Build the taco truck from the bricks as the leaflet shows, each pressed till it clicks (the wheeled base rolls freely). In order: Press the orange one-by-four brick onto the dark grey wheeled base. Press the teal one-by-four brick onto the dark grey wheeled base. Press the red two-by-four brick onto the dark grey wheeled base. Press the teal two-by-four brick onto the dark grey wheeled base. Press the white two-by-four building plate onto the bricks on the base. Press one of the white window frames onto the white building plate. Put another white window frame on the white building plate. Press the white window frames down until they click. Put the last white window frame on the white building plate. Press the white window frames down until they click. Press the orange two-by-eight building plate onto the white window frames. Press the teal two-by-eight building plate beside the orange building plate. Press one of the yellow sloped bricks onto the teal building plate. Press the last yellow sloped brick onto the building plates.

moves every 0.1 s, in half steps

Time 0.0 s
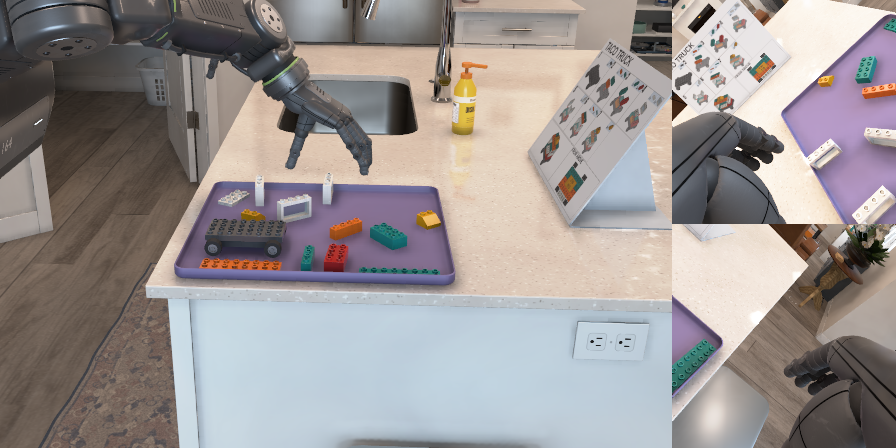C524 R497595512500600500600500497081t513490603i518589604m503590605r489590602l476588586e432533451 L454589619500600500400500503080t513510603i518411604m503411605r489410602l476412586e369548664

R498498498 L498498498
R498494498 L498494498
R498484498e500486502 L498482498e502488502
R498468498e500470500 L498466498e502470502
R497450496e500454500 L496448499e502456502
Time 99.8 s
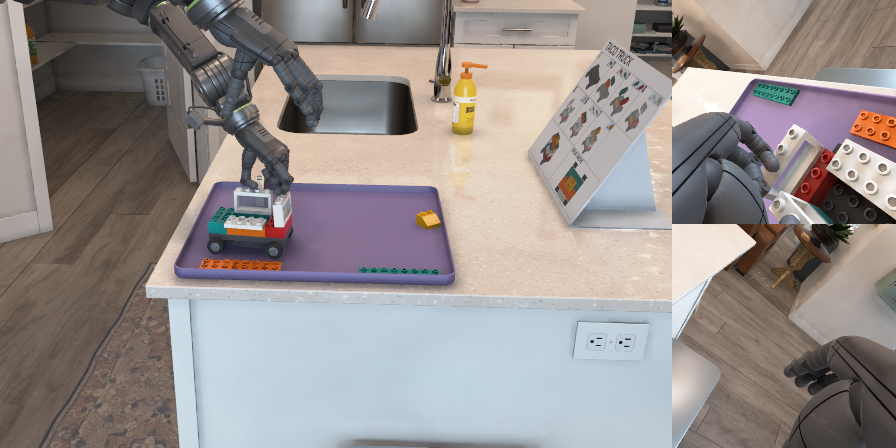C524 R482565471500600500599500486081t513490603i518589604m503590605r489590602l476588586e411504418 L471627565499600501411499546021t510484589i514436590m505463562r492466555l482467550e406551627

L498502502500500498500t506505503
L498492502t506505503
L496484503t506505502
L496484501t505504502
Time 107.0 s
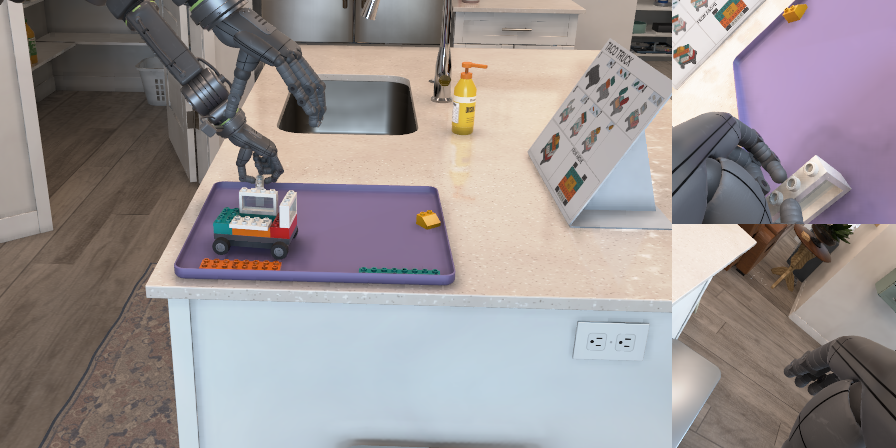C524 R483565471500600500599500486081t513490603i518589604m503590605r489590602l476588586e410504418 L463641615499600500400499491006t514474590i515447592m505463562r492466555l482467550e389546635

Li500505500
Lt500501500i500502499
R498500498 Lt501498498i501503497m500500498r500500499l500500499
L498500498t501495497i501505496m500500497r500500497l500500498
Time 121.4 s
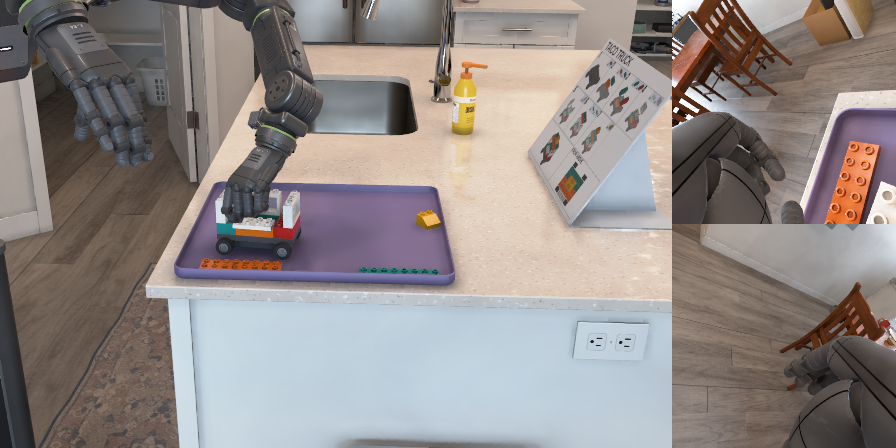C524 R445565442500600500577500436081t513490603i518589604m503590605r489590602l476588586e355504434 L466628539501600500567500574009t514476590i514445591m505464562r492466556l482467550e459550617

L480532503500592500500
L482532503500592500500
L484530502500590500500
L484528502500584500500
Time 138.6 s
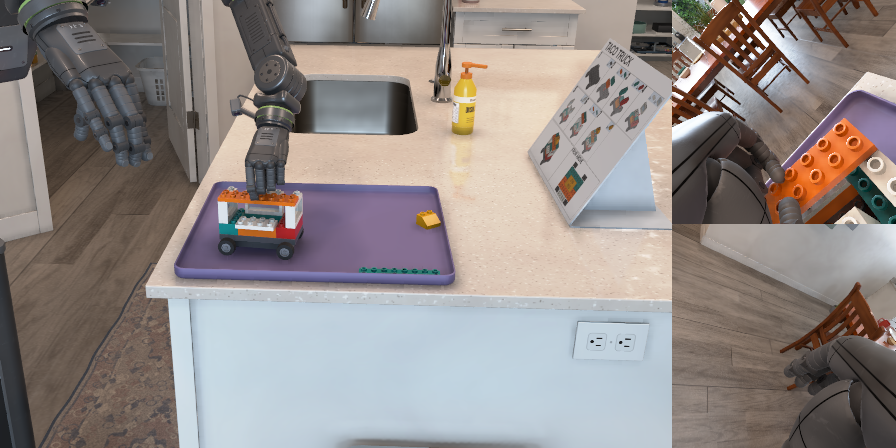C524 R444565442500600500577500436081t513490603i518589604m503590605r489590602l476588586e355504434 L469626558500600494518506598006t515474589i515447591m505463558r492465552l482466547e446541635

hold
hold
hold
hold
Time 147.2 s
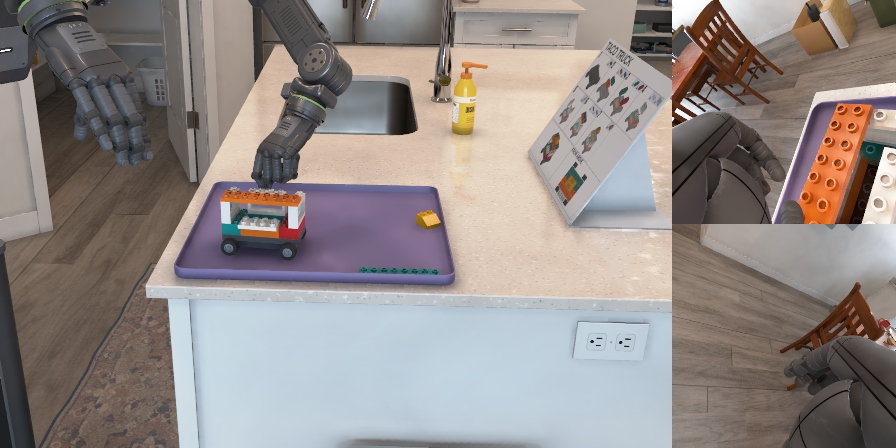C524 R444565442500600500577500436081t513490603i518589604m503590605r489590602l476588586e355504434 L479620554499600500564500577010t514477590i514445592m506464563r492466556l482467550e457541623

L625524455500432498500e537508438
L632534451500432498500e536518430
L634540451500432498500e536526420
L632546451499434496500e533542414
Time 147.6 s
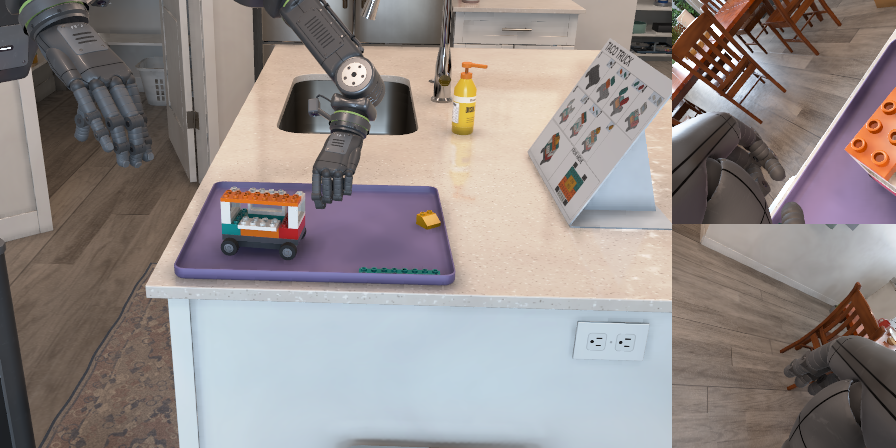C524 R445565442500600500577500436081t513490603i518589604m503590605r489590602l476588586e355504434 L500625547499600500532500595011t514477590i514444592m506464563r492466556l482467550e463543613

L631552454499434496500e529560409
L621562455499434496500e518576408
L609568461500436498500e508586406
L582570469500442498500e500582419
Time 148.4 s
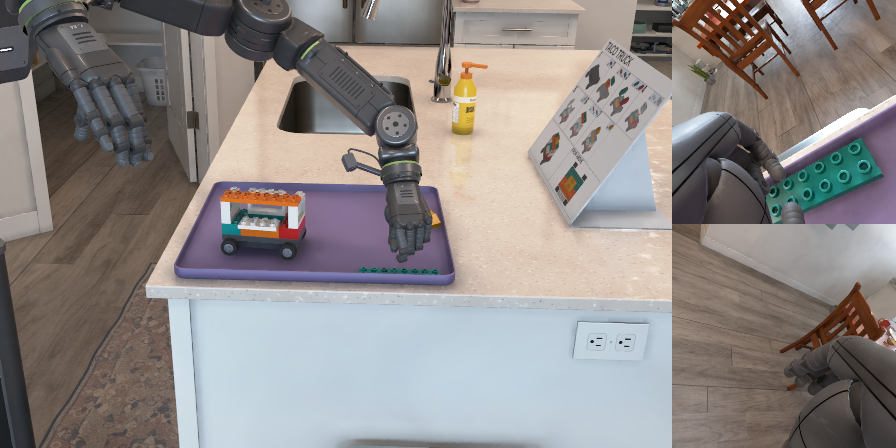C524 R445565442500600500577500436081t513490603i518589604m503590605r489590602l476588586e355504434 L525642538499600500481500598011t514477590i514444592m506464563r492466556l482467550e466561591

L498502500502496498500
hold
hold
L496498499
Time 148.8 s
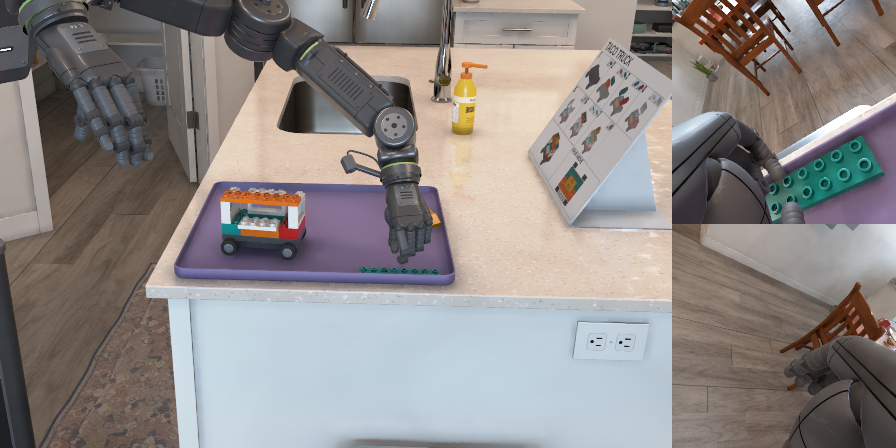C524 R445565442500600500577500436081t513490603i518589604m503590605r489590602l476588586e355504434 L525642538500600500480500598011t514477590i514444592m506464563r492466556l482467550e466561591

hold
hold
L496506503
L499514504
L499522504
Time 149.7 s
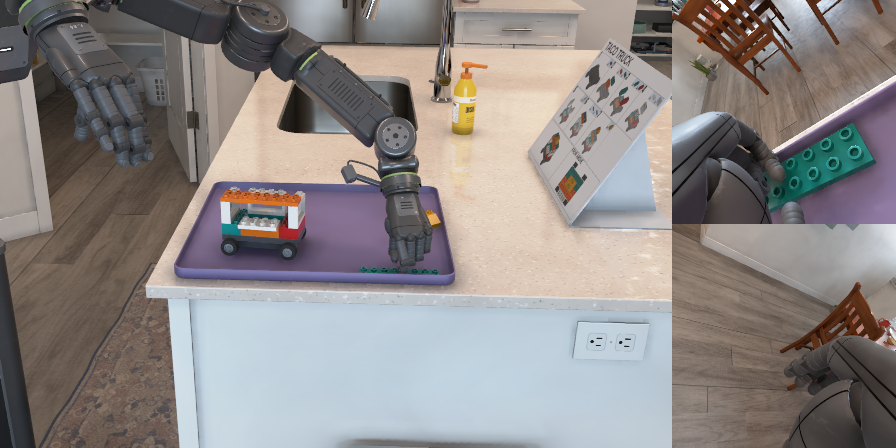C524 R445565442500600500577500436081t513490603i518589604m503590605r489590602l476588586e355504434 L525647538500600500480500598010t514477590i514444592m506464563r492466556l482467550e465565588

hold
L492500503500502500500
L491500507500506500500
L486498514500512500500
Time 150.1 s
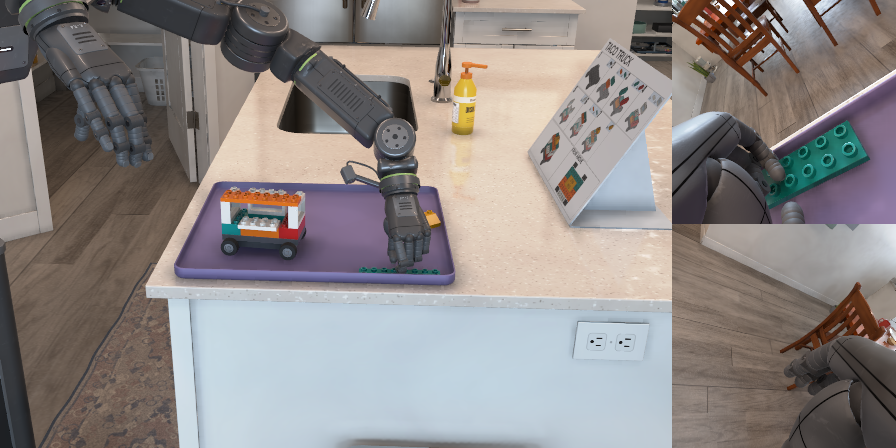C524 R445565442500600500577500436081t513490603i518589604m503590605r489590602l476588586e355504434 L525647539500600500482500598010t514477590i514444592m506464563r492466556l482467550e465565588

L481498521500516498500
L478496526500520498500
L474496528500522500500
L474496530500522500500
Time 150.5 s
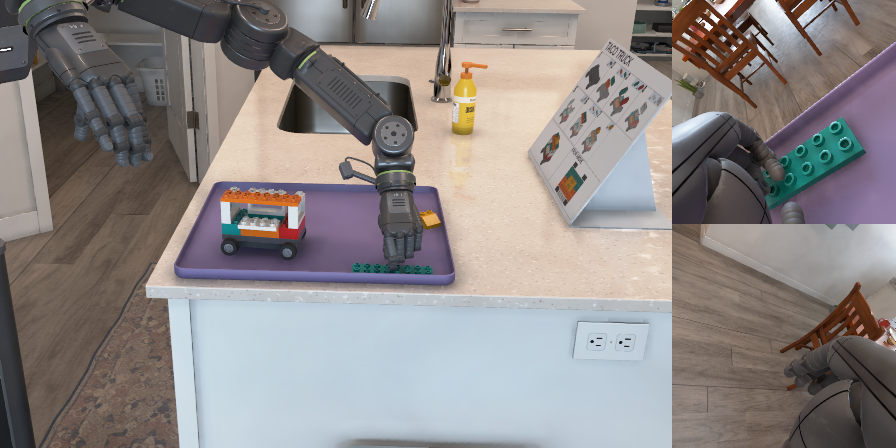C524 R444565442500600500577500436081t513490603i518589604m503590605r489590602l476588586e355504434 L522647543500600500492500600011t514477590i514444592m506464563r492466556l482467550e464565591

L474498528500522500500
L477498524500520500500
L481498521500516500500
hold
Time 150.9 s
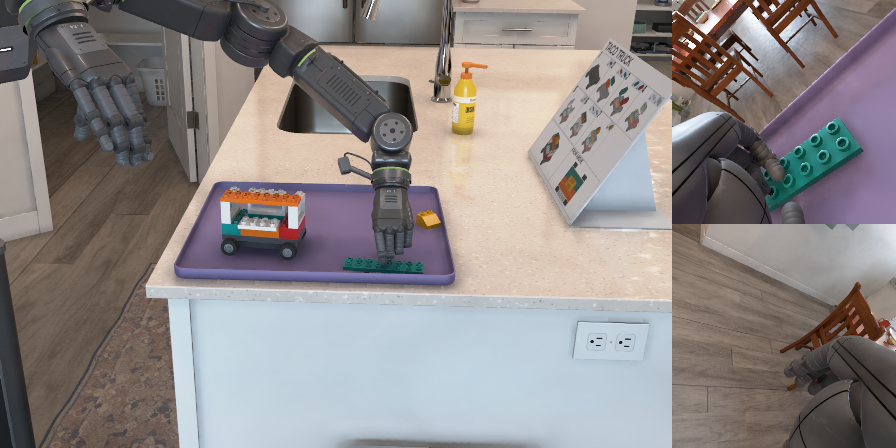C524 R445565442500600500577500436081t513490603i518589604m503590605r489590602l476588586e355504434 L519647547500600500502500600011t514477590i514444592m506464563r492466556l482467550e464565594

L491496505
L494490501
L496484501
L498484500
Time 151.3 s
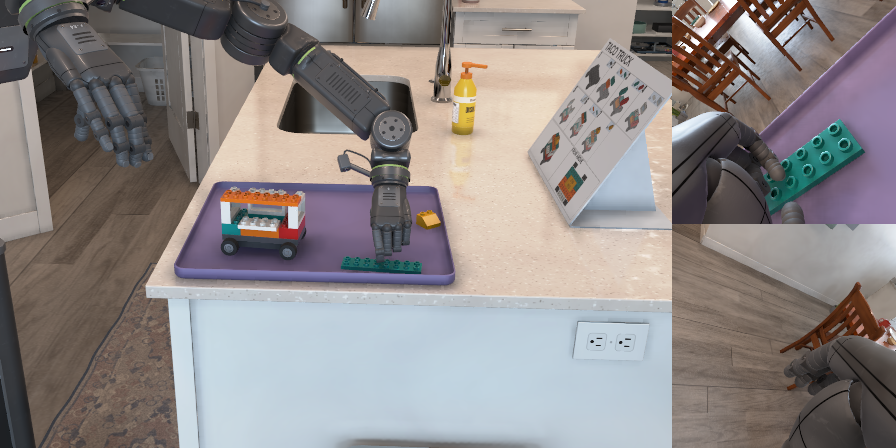C524 R445565442500600500577500436081t513490603i518589604m503590605r489590602l476588586e355504434 L518646547500600500504500600011t514477590i514444592m506464563r492466556l482467550e464564596

L498488500
hold
hold
hold
L497492490500506500500
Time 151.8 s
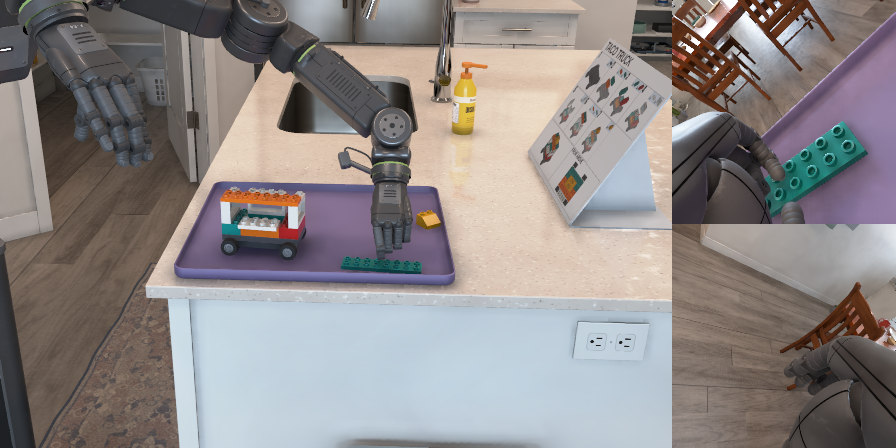C524 R445565442500600500577500436081t513490603i518589604m503590605r489590602l476588586e355504434 L519645547500600500504500600011t514477590i514444592m506464563r492466556l482467550e464563596

L499486480500512500500
L500484474500516500500
L500482474500516500500
L497488480500512500500
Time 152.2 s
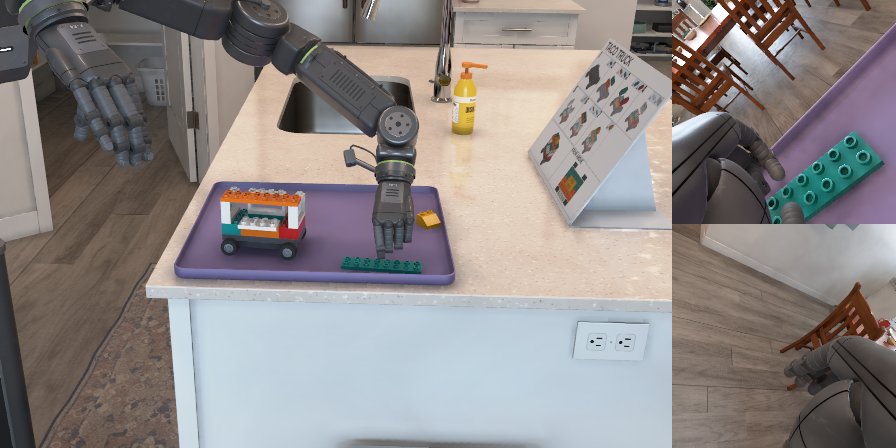C524 R445565442500600500577500436081t513490603i518589604m503590605r489590602l476588586e355504434 L519643543500600500511500599011t514477590i514444592m506464563r492466556l482467550e465564592

hold
hold
L496496499
hold
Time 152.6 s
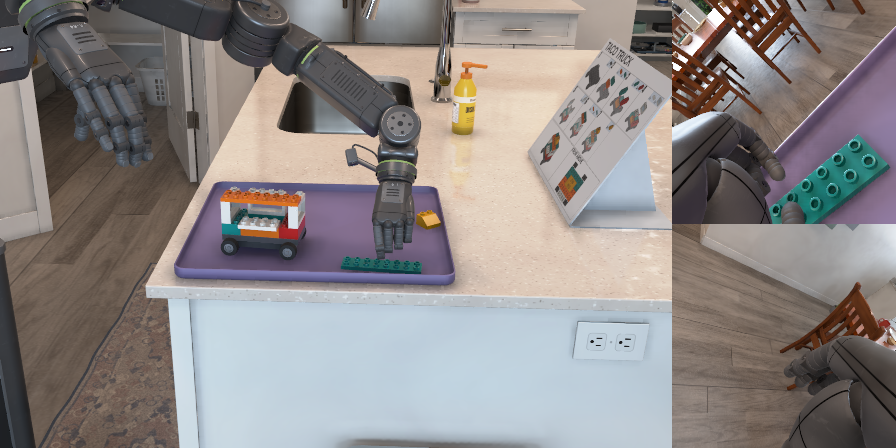C524 R445565442500600500577500436081t513490603i518589604m503590605r489590602l476588586e355504434 L519643543500600500513500599011t514477590i514444592m506464563r492466556l482467550e465564591

hold
L498512498
L498524498
L498526500
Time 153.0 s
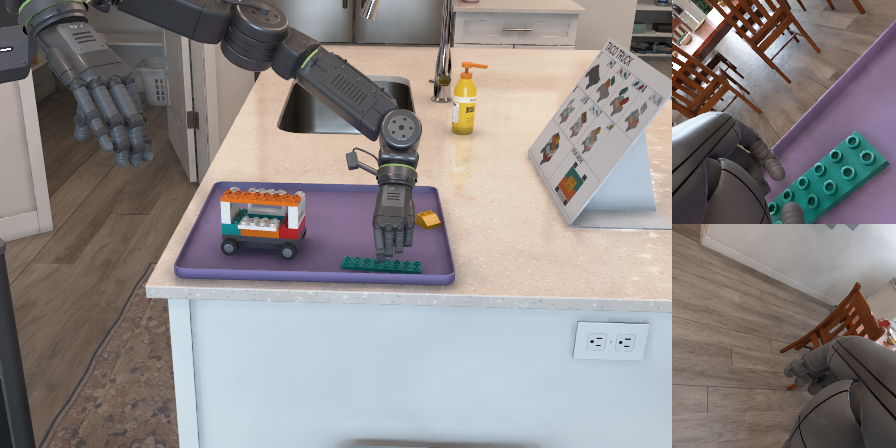C524 R445565442500600500577500436081t513490603i518589604m503590605r489590602l476588586e355504434 L519645542500600500513500599011t514477590i514444592m506464563r492466556l482467550e465565589

L498520500
L498514500
L496510501
hold
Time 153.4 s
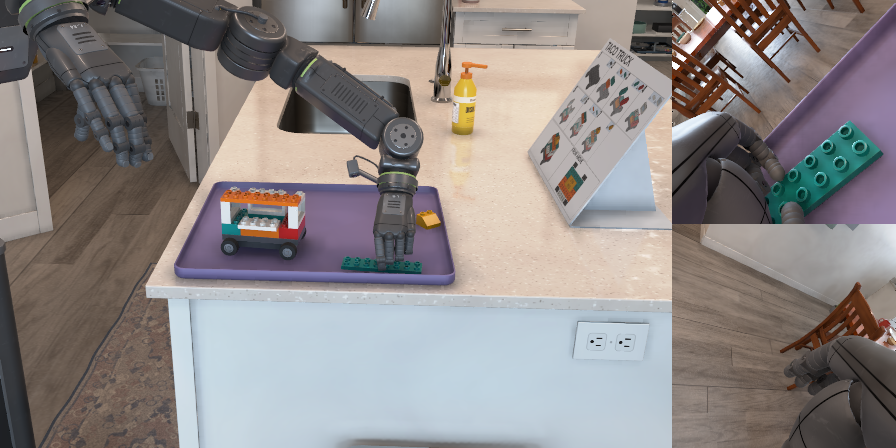C524 R445565442500600500577500436081t513490603i518589604m503590605r489590602l476588586e355504434 L520648542500600500513500599010t514477590i514444591m506464563r492466556l482467550e464568585

hold
hold
Lt500498500i500502500
Lt500495500i500505500
Lt500500501
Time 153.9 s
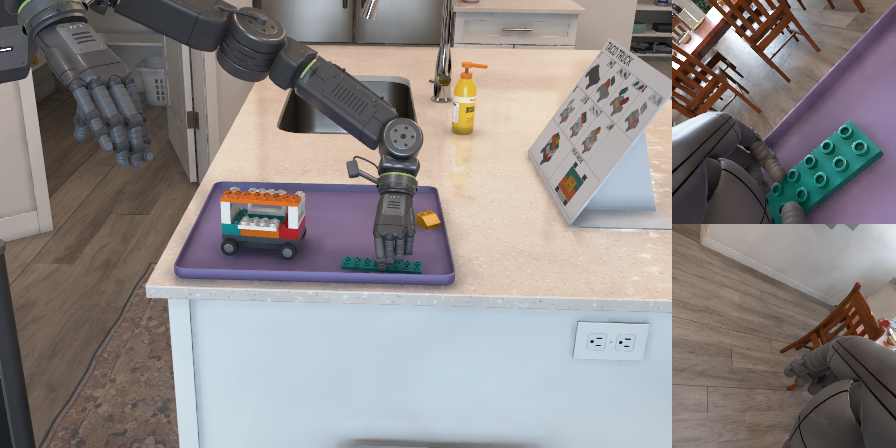C524 R444565442500600500577500436081t513490603i518589604m503590605r489590602l476588586e355504434 L520648542500600500513500599009t515477590i515446591m506464563r492466556l482467550e464568584

Li500500501
L496500501t500498499i500502499m500500499r500500499l500500499
Lt500496498m500500497r500500497l501500498
Lt500495498i500503499
Lm500500497l501500498
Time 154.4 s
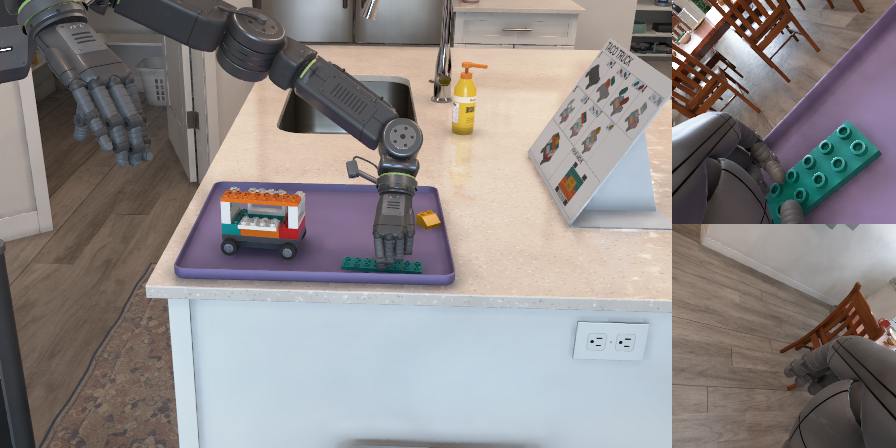C524 R444565442500600500577500436081t513490603i518589604m503590605r489590602l476588586e355504434 L520648542500600500513500599008t514476590i515447591m506464561r492466554l482467549e464568584

Lm500500497r500500498l500500498
Lr500500498l500500498
hold
Lm500500498r500500498l500499498
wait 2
Lt500497499m500499499r500499499
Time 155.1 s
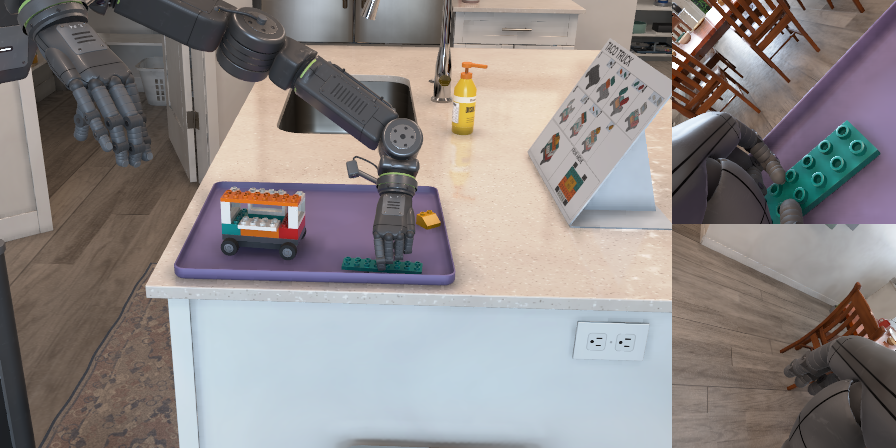C524 R444565442500600500577500436081t513490603i518589604m503590605r489590602l476588586e355504434 L520648543500600500513500599007t514475590i515448591m506464556r492466550l482466545e464568584

L496496501
Li500502500m500499500
L496494501t500498500m500500501r500499501l500500501
L496492501i500501500
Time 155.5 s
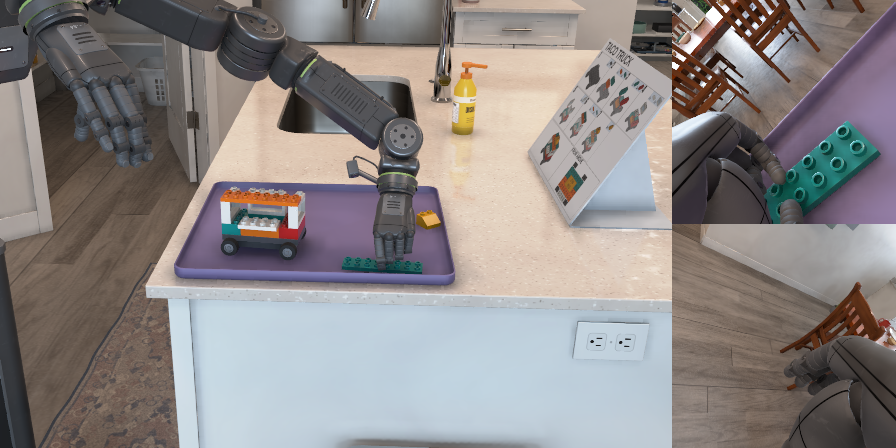C524 R445565442500600500577500436081t513490603i518589604m503590605r489590602l476588586e355504434 L520648543500600500513500599007t514475590i515448591m506463556r492465550l482466545e464568585

L496488501m500500501
L494486499m500500501r500500501
L494480499i501502499
L492456501t501498499
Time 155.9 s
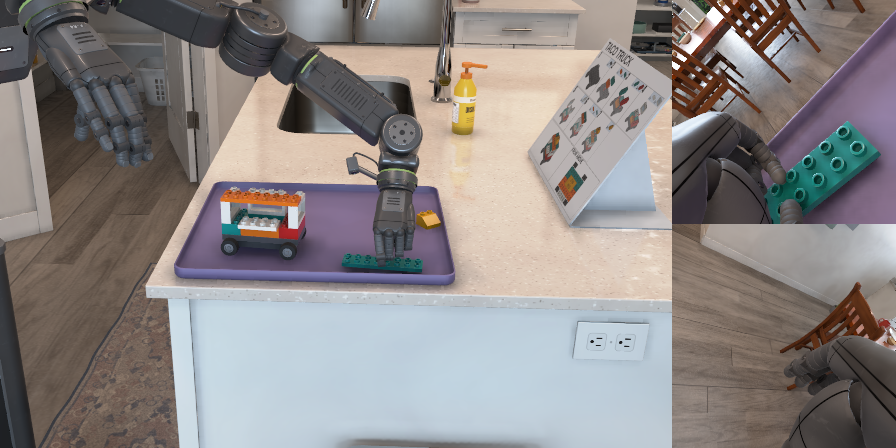C524 R445565442500600500577500436081t513490603i518589604m503590605r489590602l476588586e355504434 L520646542500600500513500599007t514475591i515448591m506463557r492465551l482466546e464567587

L488428504
L475398510
L457382521
L432382533
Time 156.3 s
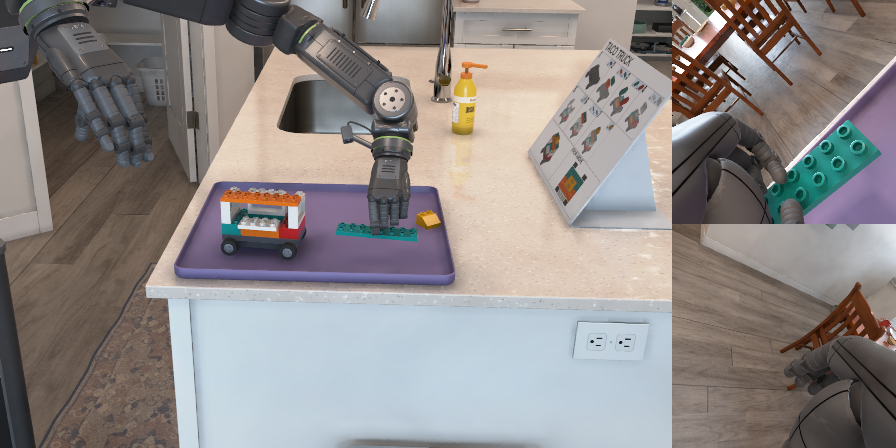C524 R445565442500600500577500436081t513490603i518589604m503590605r489590602l476588586e355504434 L516631544501600500513500599007t514475591i516448591m506463557r492465551l482466546e465557600

L407396542e465420627
L385420552498502502500
L371446558498502502500
L364472561
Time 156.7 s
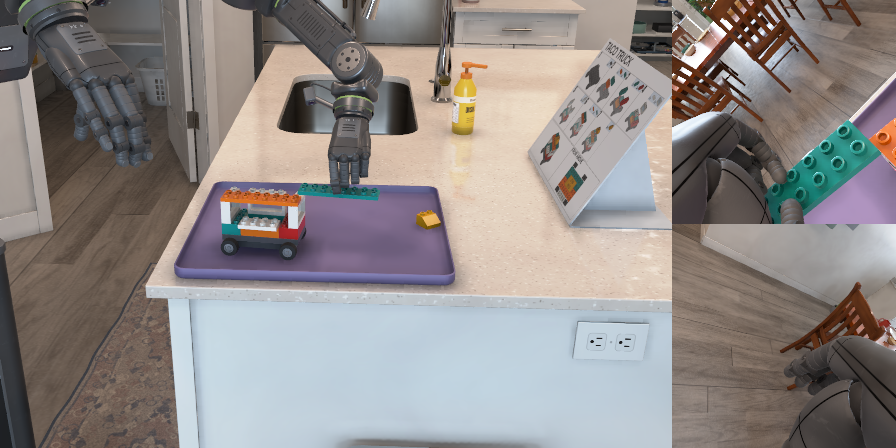C524 R444565442500600500577500436081t513490603i518589604m503590605r489590602l476588586e355504434 L499619552501600500514500599007t515475591i516448591m506463557r492465551l482466546e458545620

L362490564m500500501l500500501
L368506561
L377514557
L398518546498502502500
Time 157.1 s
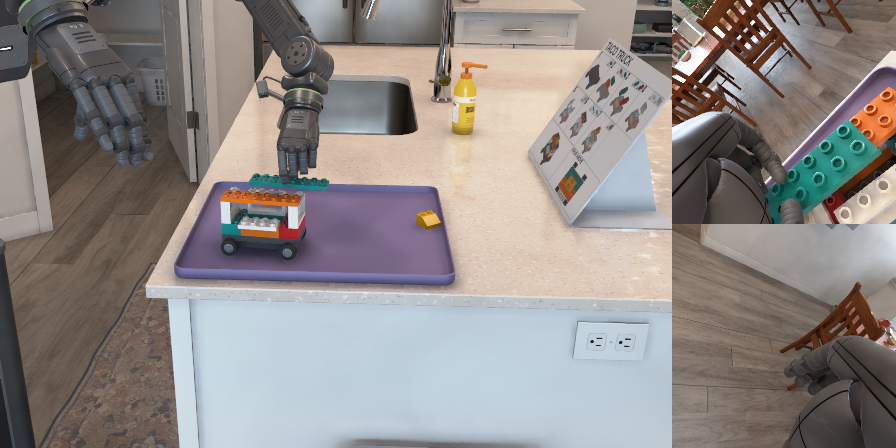C524 R444565442500600500577500436081t513490603i518589604m503590605r489590602l476588586e355504434 L480620562501600500514500599007t515475591i516448591m506463558r492465551l482466547e447540635

L421518536
L449512522
hold
hold
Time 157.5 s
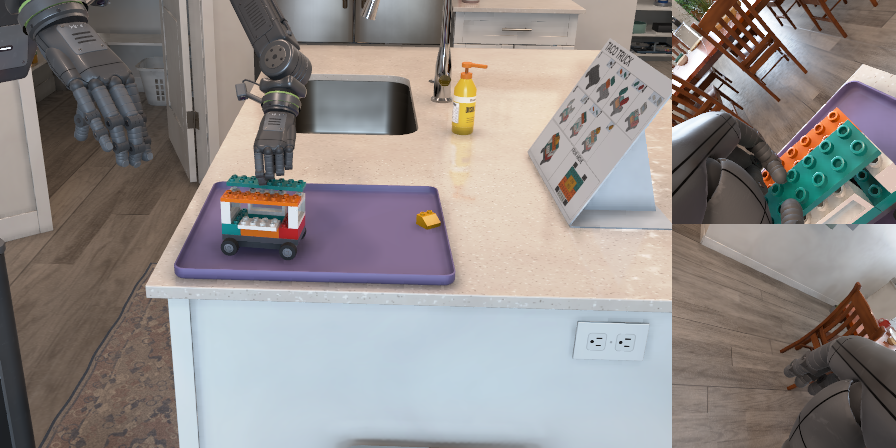C524 R444565442500600500577500436081t513490603i518589604m503590605r489590602l476588586e355504434 L472622565500600499514501599007t515475591i516448591m506463558r492465551l482466547e443537639

hold
hold
L496502503502500498500
L494506503501500496500
L494510503
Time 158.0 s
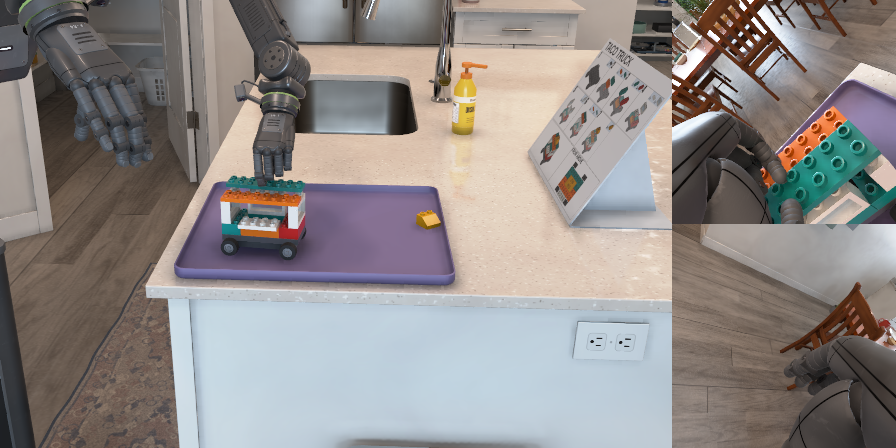C524 R445565442500600500577500436081t513490603i518589604m503590605r489590602l476588586e355504434 L472623566501600499514500599007t515475591i516448591m506463558r492465551l482466547e442537639

L496510501
L496508501
L498506500
L498504500
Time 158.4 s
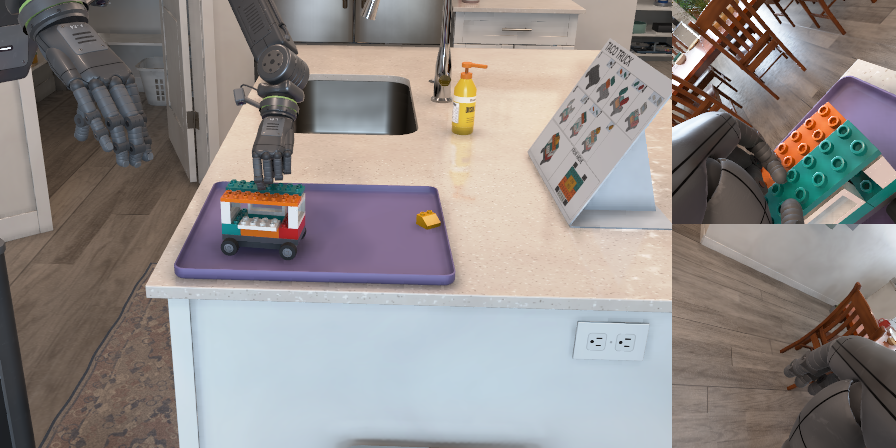C524 R445565442500600500577500436081t513490603i518589604m503590605r489590602l476588586e355504434 L471624566502600500515500599007t515475591i516448591m506463558r492465551l482466547e443537639

L498504500
hold
L496504499
hold
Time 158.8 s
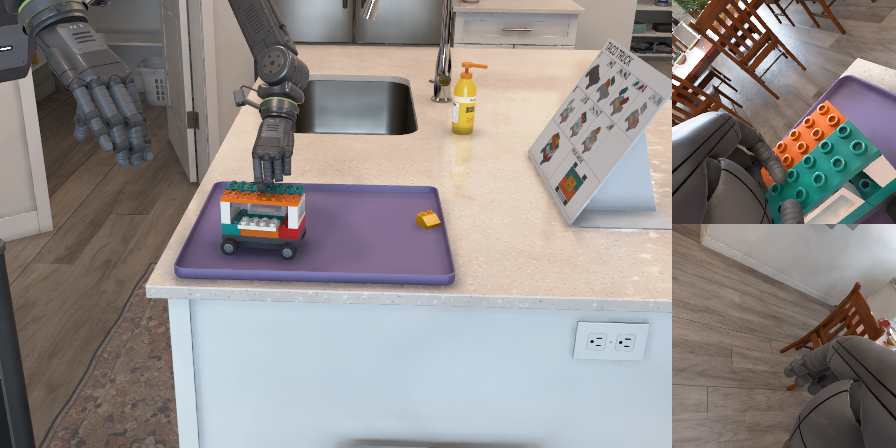C524 R444565442500600500577500436081t513490603i518589604m503590605r489590602l476588586e355504434 L471625566502600500515500599007t515475590i516448591m506463558r492465551l482466547e443537638

hold
L498502500
hold
hold
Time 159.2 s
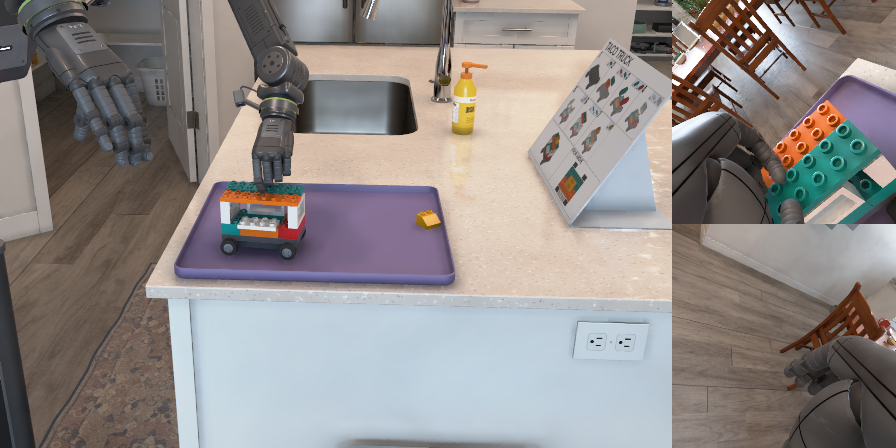C524 R444565442500600500577500436081t513490603i518589604m503590605r489590602l476588586e355504434 L471625566502600500515500599007t515475590i516448591m506463558r492465551l482466547e443538638

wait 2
L498498500
L496494501
L498492500
L498492498502498498500
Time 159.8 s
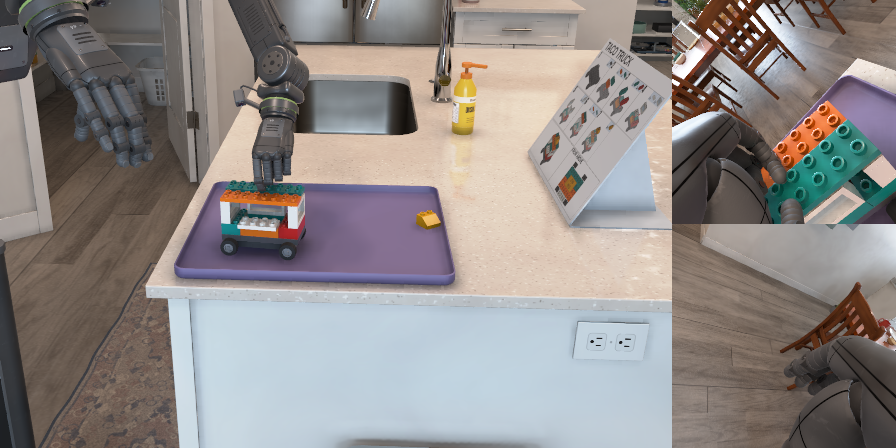C524 R445565442500600500577500436081t513490603i518589604m503590605r489590602l476588586e355504434 L471624566502600500515500599007t515475590i516448591m506463558r492465551l482466547e443537639

hold
L496500499502500500500
L496502499
L496504499
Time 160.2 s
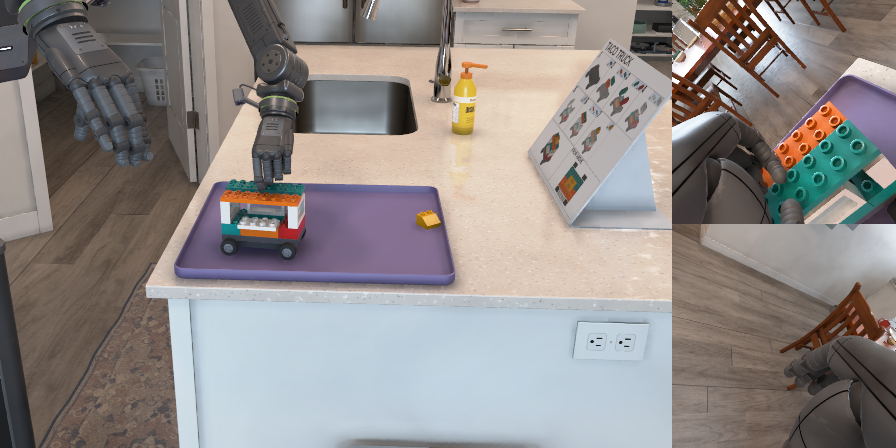C524 R444565442500600500577500436081t513490603i518589604m503590605r489590602l476588586e355504434 L471624566502600500514499599007t515475590i516448591m506463558r492465551l482466547e443537639

hold
L498504500
hold
L498504500
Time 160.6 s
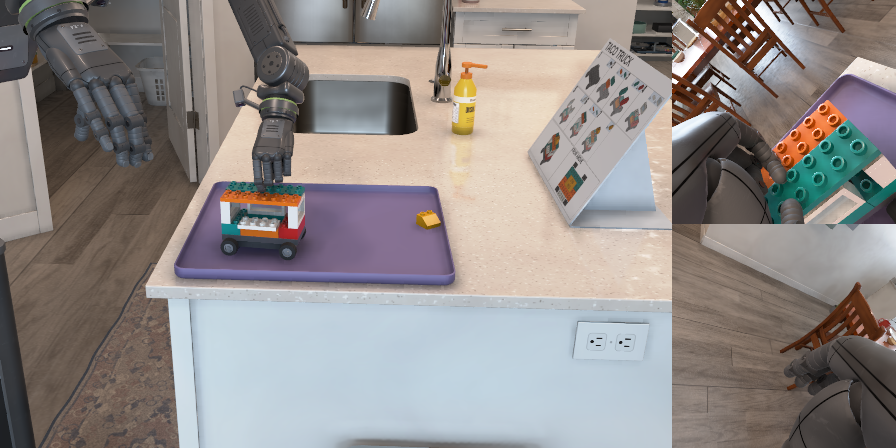C524 R445565442500600500577500436081t513490603i518589604m503590605r489590602l476588586e355504434 L471625565502600501514499599007t515475590i516448591m506463558r492465551l482466547e443538638

hold
hold
hold
L498508500
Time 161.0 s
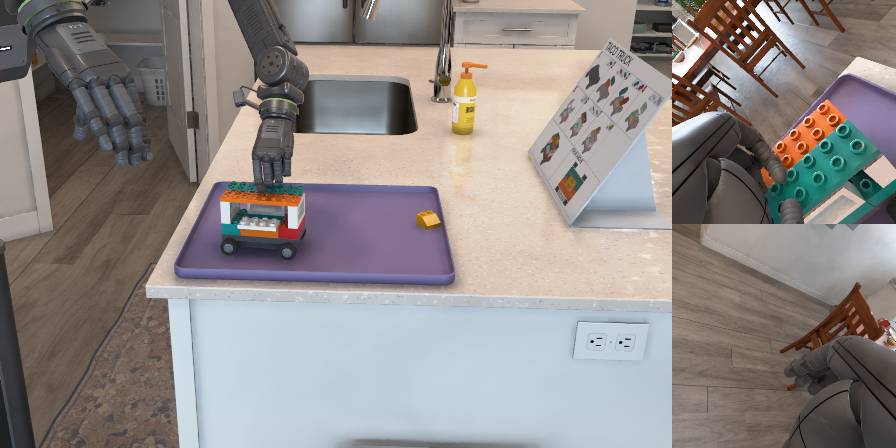C524 R444565442500600500577500436081t513490603i518589604m503590605r489590602l476588586e355504434 L471625565502600501514499599007t515475590i516448591m506463558r492465551l482466547e443538638

L496512501
L496516501
L496520501
L498520500
